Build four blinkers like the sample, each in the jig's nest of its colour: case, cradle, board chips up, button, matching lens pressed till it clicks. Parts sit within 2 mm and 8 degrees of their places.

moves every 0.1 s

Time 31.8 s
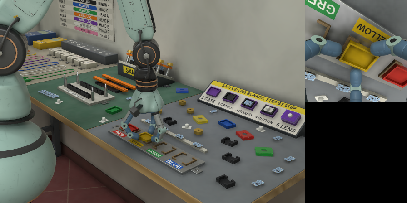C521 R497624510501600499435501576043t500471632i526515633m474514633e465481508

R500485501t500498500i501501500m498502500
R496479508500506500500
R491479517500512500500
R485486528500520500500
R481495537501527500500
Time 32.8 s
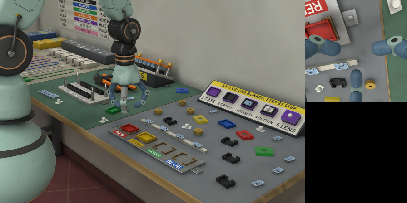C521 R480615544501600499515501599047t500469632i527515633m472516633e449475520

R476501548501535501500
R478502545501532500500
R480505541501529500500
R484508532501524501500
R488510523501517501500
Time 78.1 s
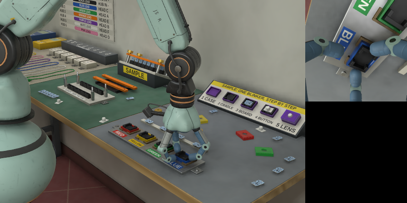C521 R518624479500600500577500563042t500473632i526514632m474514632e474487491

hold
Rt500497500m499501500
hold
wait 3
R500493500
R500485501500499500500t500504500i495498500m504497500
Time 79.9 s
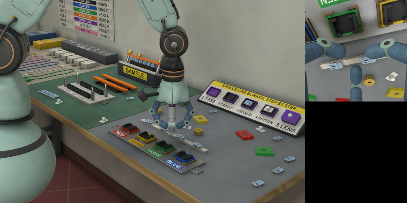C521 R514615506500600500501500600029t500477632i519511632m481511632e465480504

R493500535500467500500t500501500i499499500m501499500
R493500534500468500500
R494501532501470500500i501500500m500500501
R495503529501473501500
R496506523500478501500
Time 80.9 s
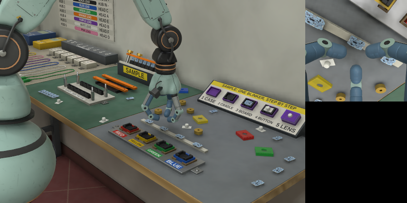C521 R510618528500600500434500575029t500477632i520511632m480511633e464482514

R503508494500501500500
R506516490500502500500
R505517493500502500500
R501514498
R499509500
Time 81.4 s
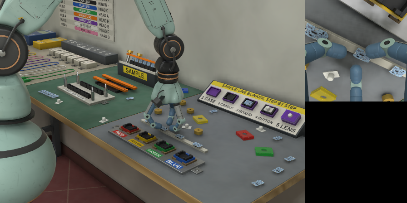C521 R511625525499600500436500577029t500477632i520511632m480511633e469486515

R499505500t500505500i496498500m505497499
R500502500
Ri496498500
R501500500t500503500i496498500m504498500
Rt500503500i496498500
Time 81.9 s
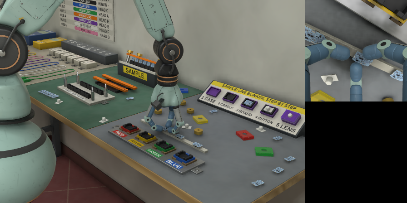C521 R511626525500600500436500577019t500483632i516509633m485508632e470487515

Rt500503500
Rt500499500i498499499m502499499
hold
R500500500i499500499
R500495500m501500499
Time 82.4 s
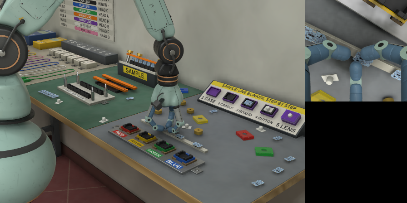C521 R511626525500600500436500577016t500483632i514507632m487507632e470487515

R499488500
R482480499498500498500
R457474498496501496500
R442482498494501495500
R440500498494500495500
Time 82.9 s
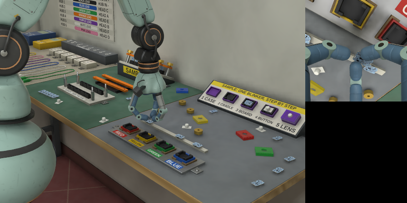C521 R496616524505600495437507577016t500483632i514507632m487507632e456476514

R458507499496500498500
R482504500
hold
R500501500500500500500
hold
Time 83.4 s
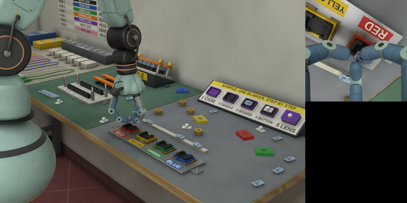C521 R485618524507599491437511577016t500483632i514508632m487507632e452475516

hold
hold
R501502499499500500500
R501504499
R501505499499499499500
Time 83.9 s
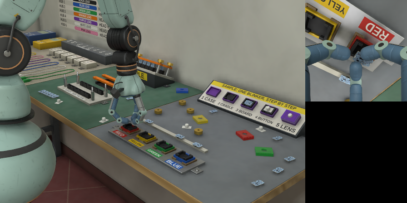C521 R485619524508599491437512577016t500483632i514508632m487507632e453475517

R501505499499499499500
R500505500499500499500
R500505500
R500505500
R500504500
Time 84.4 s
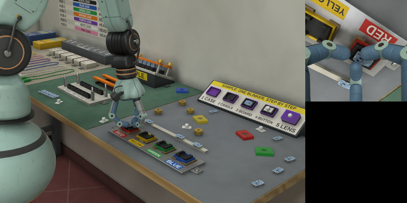C521 R485622524509599489437514576016t500483632i514508632m487507632e455477518

R500503500
R499502500
hold
R500501500
hold
R500500500
hold
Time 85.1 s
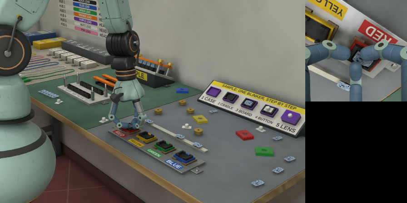C521 R485623524509599489437514576016t500483632i514507632m487507632e455478519

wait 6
Rt500499500i501501500m499501500
Rt500498500i503502501m497502501
Rm497503501
Ri503502501m496503501
Ri503502501
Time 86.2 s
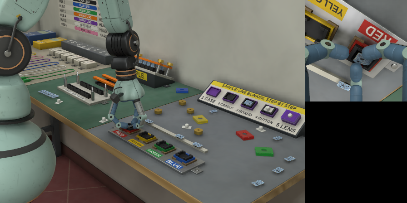C521 R485623524509599489437514576021t500481632i516509632m484509632e455478519

Rm497502501
Ri501501500
hold
Ri499500500m501499500
hold
R500495501
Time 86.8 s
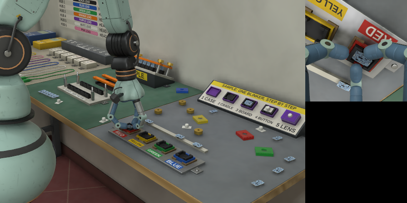C521 R485623524509599489437514576023t500481632i517510633m483510633e456478519

R501488501t500497500i502501500m498501500
R509484511502499502500
R522483527505498504500
R530492538507497506500
R530504540507497507500
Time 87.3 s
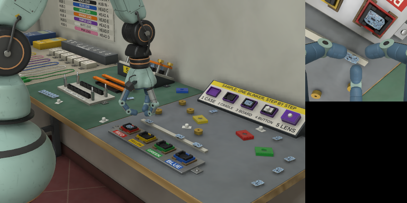C521 R494617536503600497434504575028t500478632i519511633m481511633e454477518

R521508528505498505500i501500500
R509504512
hold
hold
hold
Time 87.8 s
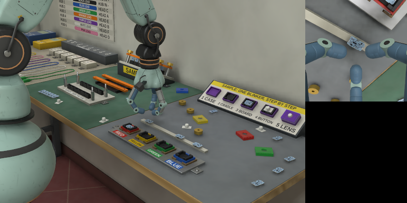C521 R498618541500600500433500574029t500477632i520511633m481511633e459481521

hold
R503508495500502500500
R506515491500504500500
R506517493500504500500
R502514498
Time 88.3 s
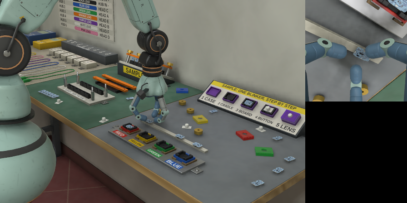C521 R500624539499600500436500577029t500477632i520511633m481511633e463484521

R499509501
R499505501t500505500i495498500m504498500
R500502500
Ri495498500m504498500
R501500499t500503501i496497500m505497500
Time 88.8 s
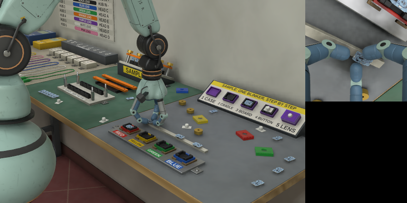C521 R500626539500600500436500577019t500482632i515509633m485509633e464486522

Rt500503501i497498500
R500500500t500501500i500499500m501500500
Rt500499499i498499499m501500499
hold
Rt500501500i497499499m503499499
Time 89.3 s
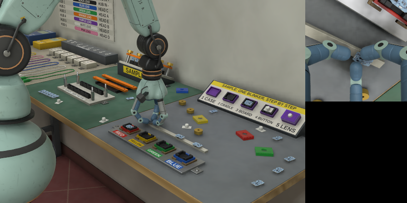C521 R500626539500600500436500577016t500483632i513507633m486508632e464486522

R500496500t500502500i497499499
R500488500
R500480495500500499500
R499474486499499499500
R497478474498499498500
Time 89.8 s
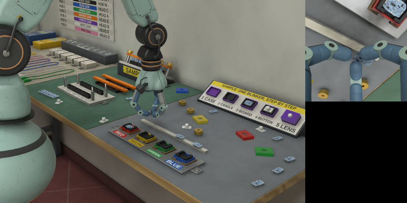C521 R500617535501600499435501576014t500485632i513507633m487507633e459480518

R497489462496499497500
R497498454495499497500
R496502452495499497500
R496505459496500497500
R497508471497500497500
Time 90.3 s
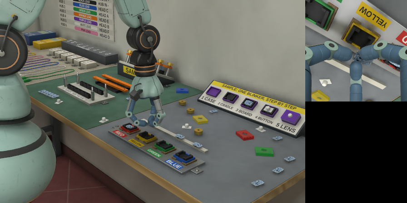C521 R498617512507599492435510575014t500485632i513507633m487507633e456476510

R499508484
hold
hold
R500500500
hold
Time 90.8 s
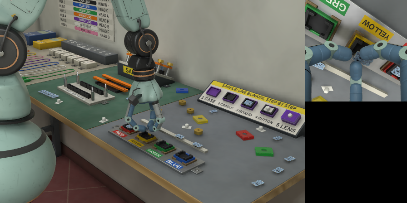C521 R498618509508599491435512575014t500485632i513507633m487507633e458476509

R500502500
R501504500499501500500
R501505499499502499500
R500506499499502499500
R500505500
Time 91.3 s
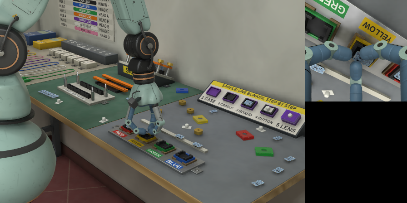C521 R498621509508599490437513576014t500485632i513507633m487507633e460478510

R500505500500501500500
R500504500
R500504500
R500503500
R500502500
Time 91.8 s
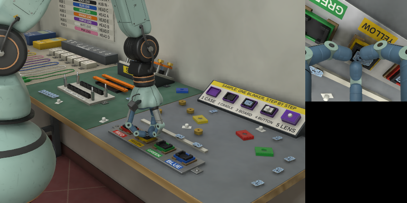C521 R498622509508599490437513577014t500485632i513507633m487507633e462479511

Rm502499499
R500502500
R500500500
hold
hold
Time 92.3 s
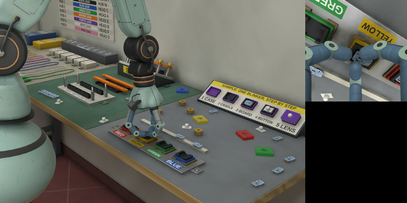C521 R498623509508599490437513577014t500485632i513506633m487507633e462479511

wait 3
Ri498500499m502500499
Rt500498500i500501499m500501499
Rt500496500i502503500m498502500
Ri503503500m497503500
Ri504503500m497503500
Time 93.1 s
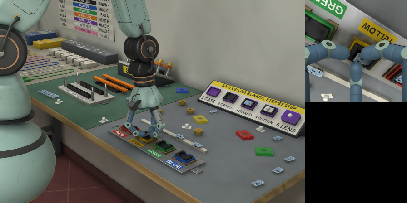C521 R498623509508599490437513577019t500481632i515509632m485509632e462479511

Rm498502500
Ri501501500
hold
hold
R500493500
R503486501t500496500i503501500m497501500
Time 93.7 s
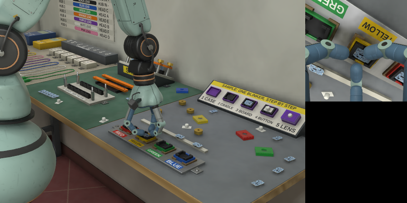C521 R498620509508599490437513577023t500481632i517510632m483510632e461478510

R522483505502499502500
R543486509505498505500
R553497512507497506500
R551507511507497505500
R531507507505498503500
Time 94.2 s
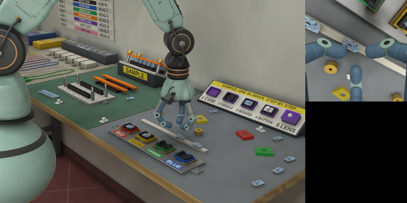C521 R520618514500600499434501575029t500477632i520511632m481511632e468483508

R510502502
hold
R499500500
R501502499
R503508495500502500500
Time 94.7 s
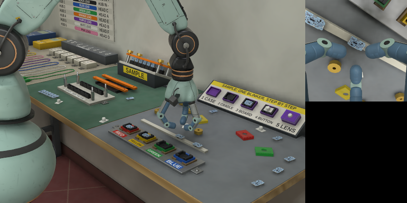C521 R521619514500600500434500575029t500477632i520511632m481511632e470485508

R505515491500504500500
R504516493
R501513497
R500509500
R500505501t500505500i496498500m504498500
